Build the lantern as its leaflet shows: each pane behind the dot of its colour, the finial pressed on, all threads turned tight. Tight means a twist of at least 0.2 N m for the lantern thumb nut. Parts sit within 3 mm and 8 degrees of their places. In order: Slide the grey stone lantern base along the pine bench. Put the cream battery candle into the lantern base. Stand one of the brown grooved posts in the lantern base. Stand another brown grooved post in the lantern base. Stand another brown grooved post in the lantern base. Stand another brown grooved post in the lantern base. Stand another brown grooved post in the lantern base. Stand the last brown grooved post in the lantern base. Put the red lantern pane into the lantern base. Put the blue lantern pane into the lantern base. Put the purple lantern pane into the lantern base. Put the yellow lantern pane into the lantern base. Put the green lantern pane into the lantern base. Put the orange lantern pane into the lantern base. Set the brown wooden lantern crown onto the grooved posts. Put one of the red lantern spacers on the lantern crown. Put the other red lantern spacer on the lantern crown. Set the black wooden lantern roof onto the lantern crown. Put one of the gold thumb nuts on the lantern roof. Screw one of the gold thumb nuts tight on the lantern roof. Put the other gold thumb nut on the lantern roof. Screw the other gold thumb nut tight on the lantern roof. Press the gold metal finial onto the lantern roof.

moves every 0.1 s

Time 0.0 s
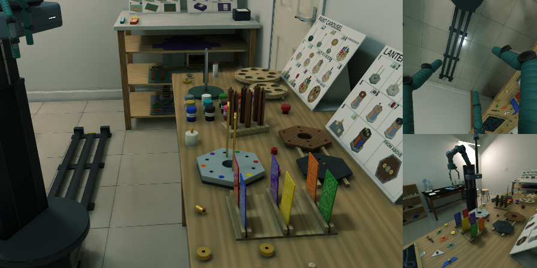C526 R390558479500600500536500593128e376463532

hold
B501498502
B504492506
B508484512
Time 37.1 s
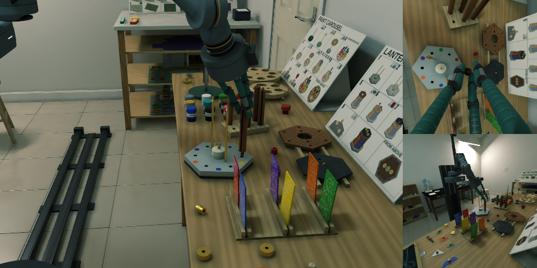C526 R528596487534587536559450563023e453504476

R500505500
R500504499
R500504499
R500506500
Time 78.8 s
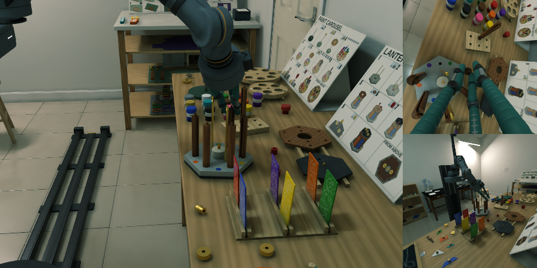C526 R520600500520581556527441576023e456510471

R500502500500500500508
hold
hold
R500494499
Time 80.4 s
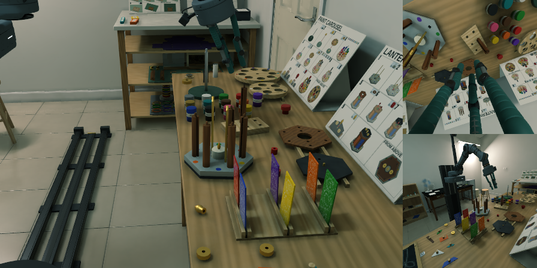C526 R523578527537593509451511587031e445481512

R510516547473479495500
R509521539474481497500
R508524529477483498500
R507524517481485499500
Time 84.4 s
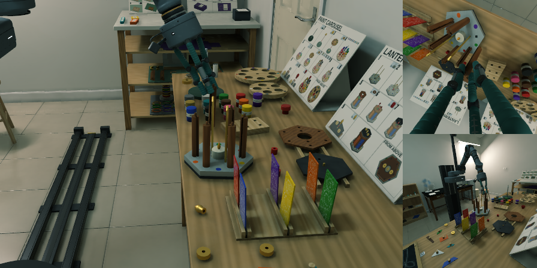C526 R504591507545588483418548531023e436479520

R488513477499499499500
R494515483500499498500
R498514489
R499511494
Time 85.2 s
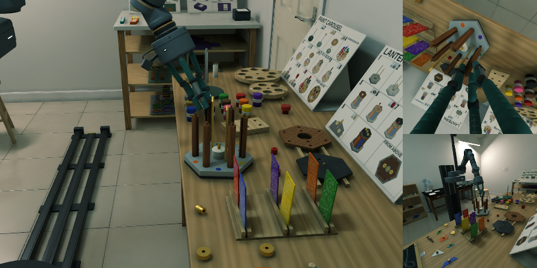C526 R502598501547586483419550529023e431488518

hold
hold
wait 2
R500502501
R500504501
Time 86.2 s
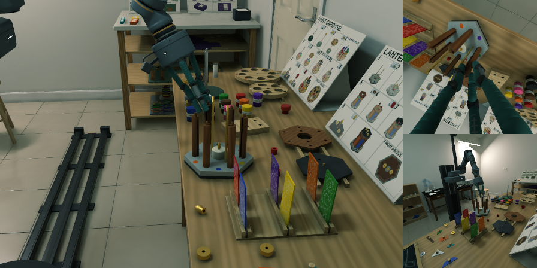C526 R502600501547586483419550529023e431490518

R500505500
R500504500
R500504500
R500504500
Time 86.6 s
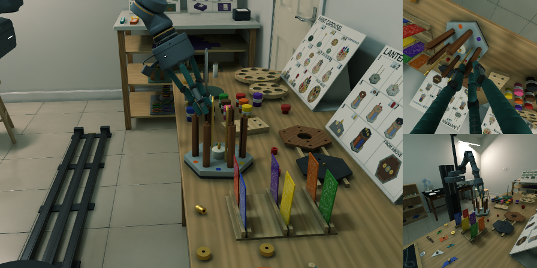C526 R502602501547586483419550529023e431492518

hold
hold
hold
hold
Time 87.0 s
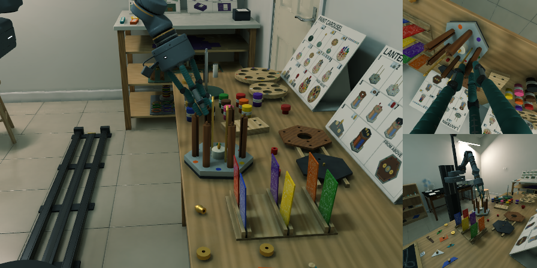C526 R502602501547586483419550529023e431492518

R500501500500500501510
R500501500500500500507
R500501500500500500500
hold
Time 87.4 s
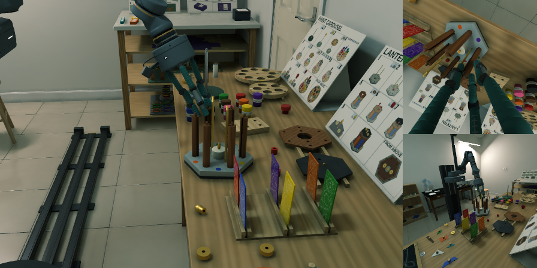C526 R502603501547586483419550529030e431492518

R499495500
R498487500
R497477499503505499500
R497469495508516498500
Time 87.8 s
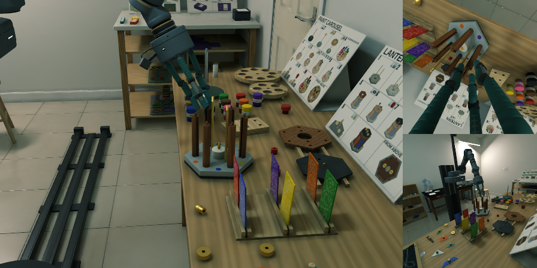C526 R501595501547586482421550536030e430487518

R499467489513527497500
R503471480516535498500
R505478472517539499500
R507486466517541499500
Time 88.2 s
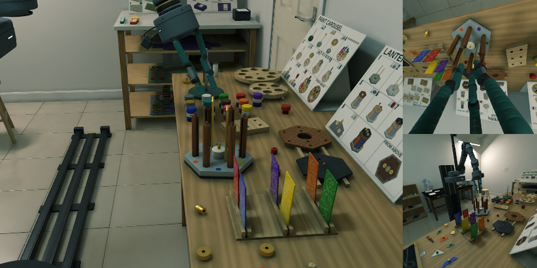C526 R502583491540589479455539580030e433474511

R507491464517542498500
R509495463515541498500
R511499462513541499500
R512503460512541499500
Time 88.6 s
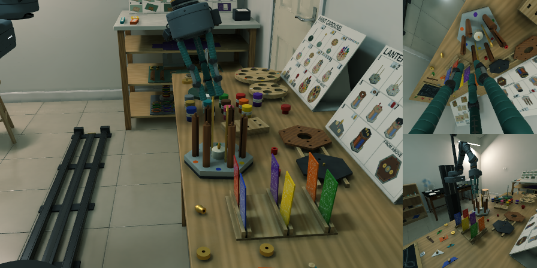C526 R507582475527594478514519597030e439475498

R513506458510542498500
R513508457508542497500
R513511457507542497500
R513515457506542496500
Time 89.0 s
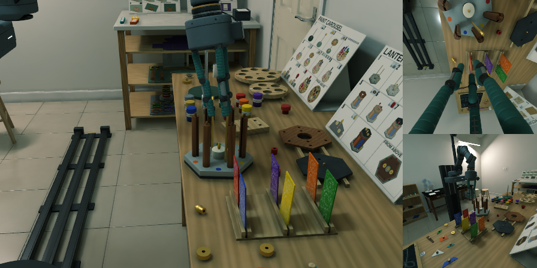C526 R512586457515596476571506570030e448488487

R513518460504540496500
R512519465502538495500
R511519472501532494500
R509518480500526494500
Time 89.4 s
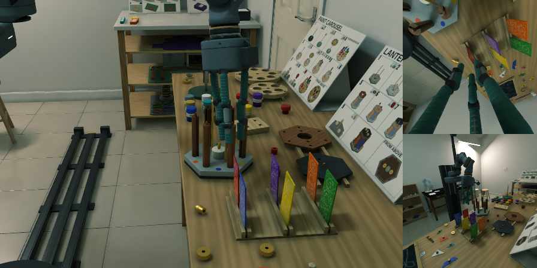C526 R517595443507596474597499524030e456507477

R506516487500519494500
R504513493500509496500
R502508496
R501504498
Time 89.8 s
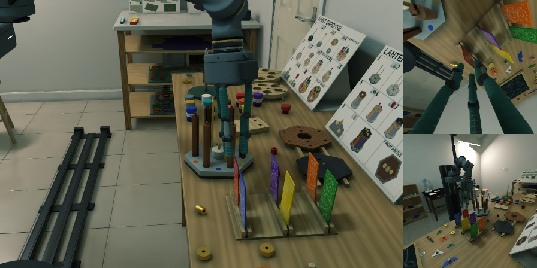C526 R518600440508596473599495511030e457514474

R501501500500500500500
hold
hold
hold
R501508497500500500492
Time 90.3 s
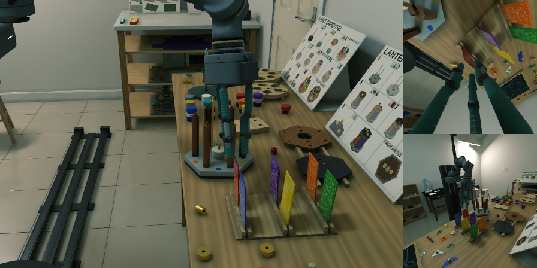C526 R518600440508596474599495511030e457515474

R502516495
R502518494
R501514496
R500507498
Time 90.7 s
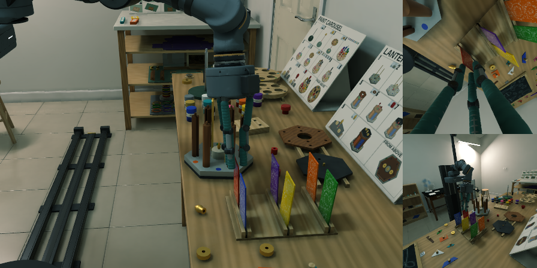C526 R518606437507596474599495510022e457522471

hold
hold
hold
R500500500500500500478
R500499500
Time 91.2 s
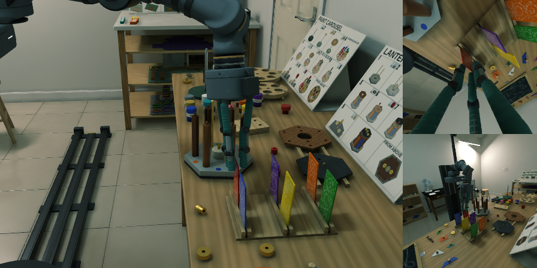C526 R519607438507596474599495511022e457522471

hold
R501499500
hold
R500499500
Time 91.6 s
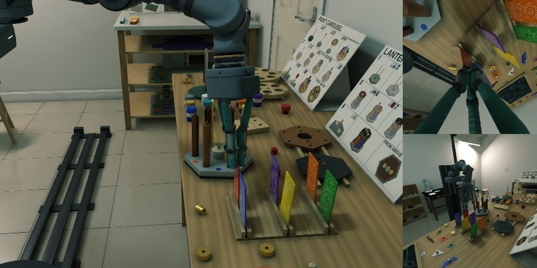C526 R519606438508596474599495511008e458522471

R499492500
R499483501
R500474505500499499500
R502467511501497499500
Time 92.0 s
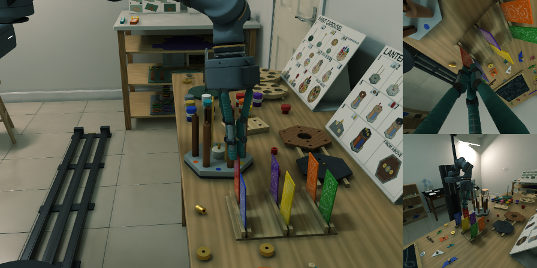C526 R519600438509596474599494511007e457516473

R504461519501495499500
R505460526501494498500
R505461531501494498500
R504463534501494499500
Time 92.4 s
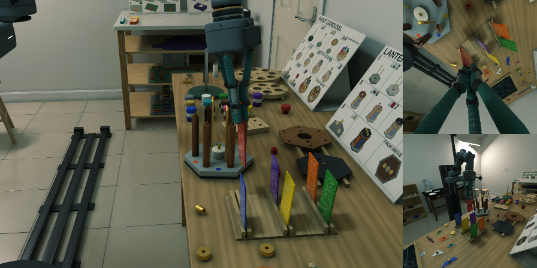C526 R521583449514596476598491520007e454501480

R504467537501493499500
R504471540500493499500
R503476543500493500500
R503480546500493501500
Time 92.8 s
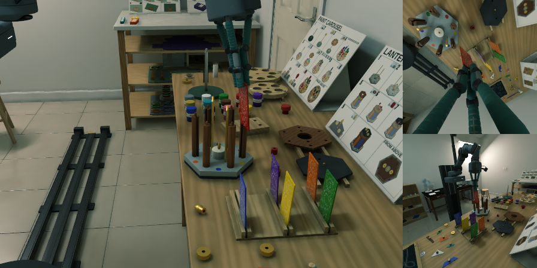C526 R522571464518596478595489529007e451491490

R502486544499493501500
R502491542498493502500
R501497537498493503500
R500502531498494504500
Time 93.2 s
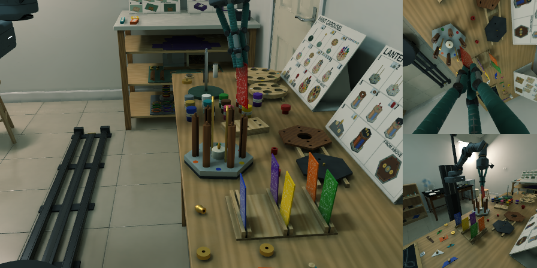C526 R523565483518596478592492539007e451490501

R500507522498495504500
R500510515498495504500
R500511508499497503500
R500510503500498502500
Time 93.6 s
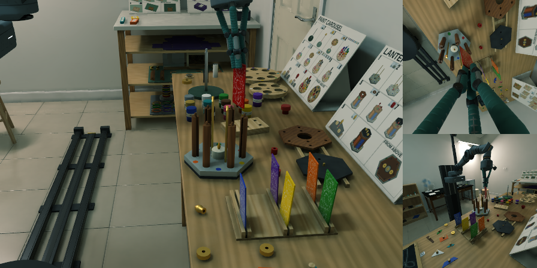C526 R523569492513596476589499546007e454496505

hold
hold
R500500500
hold
hold
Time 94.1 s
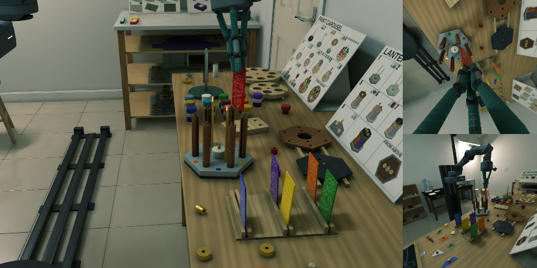C526 R523570492513596476588500547007e454497505

R500502500
R500505500
R500506500500499500500
R500506500
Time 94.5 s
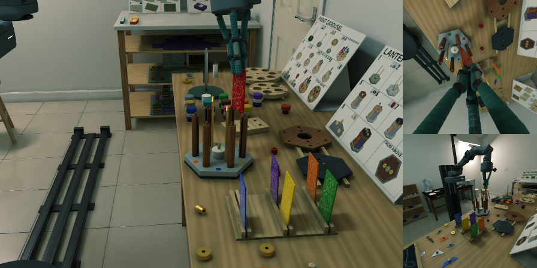C526 R523572492513596476588500548007e455497505

R500505500
R500505500
R500505500
R501505500
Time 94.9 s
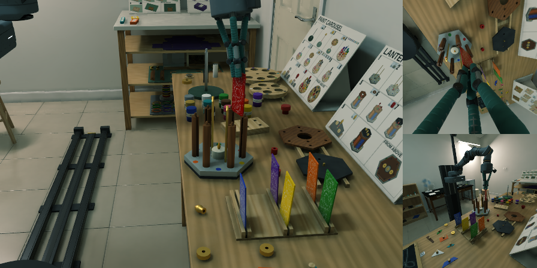C526 R523574492513596477588500548007e455498505

R500503500
R500501500
hold
hold
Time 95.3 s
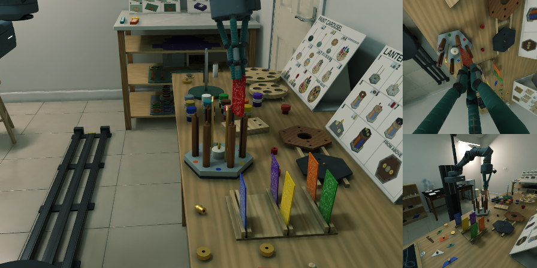C526 R523575492513596477588500548007e455498505

R500508500
R500518500
R500526500
R500529500
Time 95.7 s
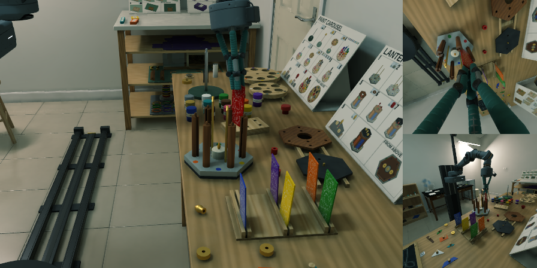C526 R523584492513596476588500548007e455500506

R501531500
R501531500
R500529501
R500525501
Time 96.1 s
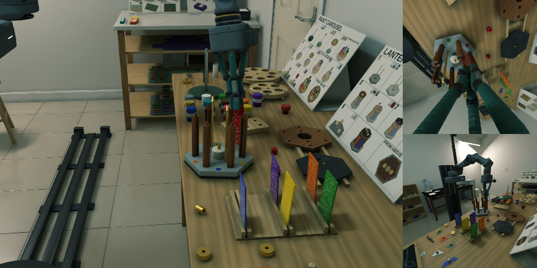C526 R523597493513596476588500548007e457507506

R500518500
R501511499
R500506500
R500502500
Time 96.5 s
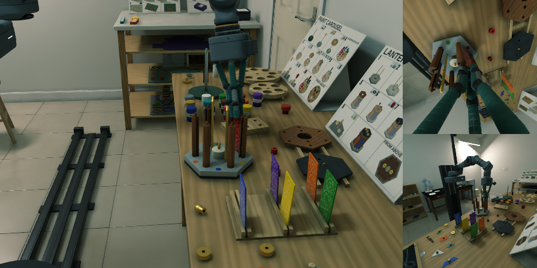C526 R523601492513596477588500548007e458510506

hold
hold
R500499500500501500512
hold
R500500500
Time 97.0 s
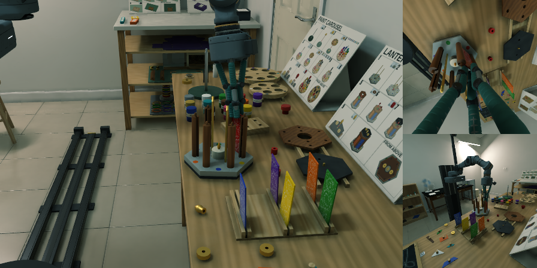C526 R523601492513596476588500547012e458510506

hold
hold
hold
R499496501
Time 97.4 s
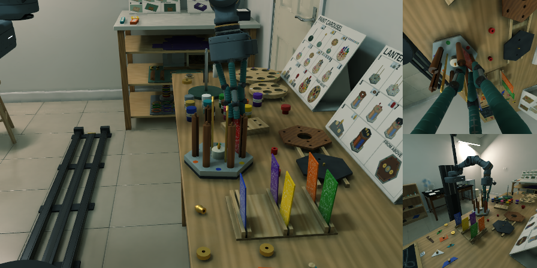C526 R523601492513596476588500547019e458511506

R498488503500499500500
R497481503502500501500
R494476502505503503500
R491475497506506504500
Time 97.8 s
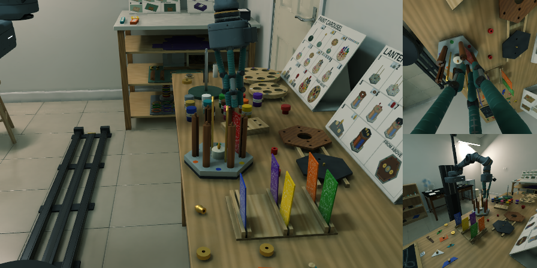C526 R521592493510598480589500545019e457505505

R487477489504507503500
R482481483502507501500
R476487481502507499500e483468494
R474493482503506498500
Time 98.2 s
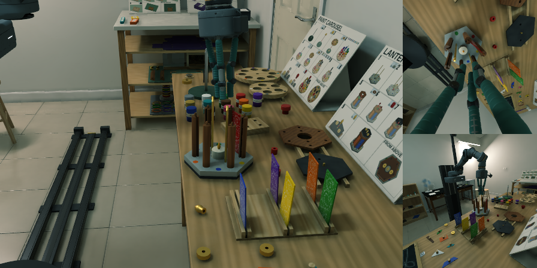C526 R513585486508598484594498535019e452494501

R475498486503505498500
R479501490503504499500
R485502493503503500500
R491501496
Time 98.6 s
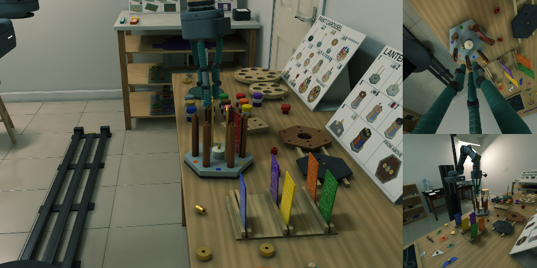C526 R505585482510599488595494530019e446486498

R497501499501500500500
hold
R500500500
hold
B500497500
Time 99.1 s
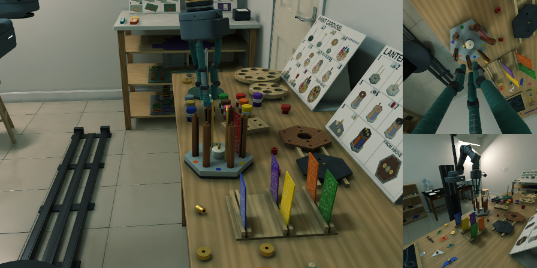C526 R504585482510599489595494530019e445485498

B500488500
B500474500
B499461500
B499451500
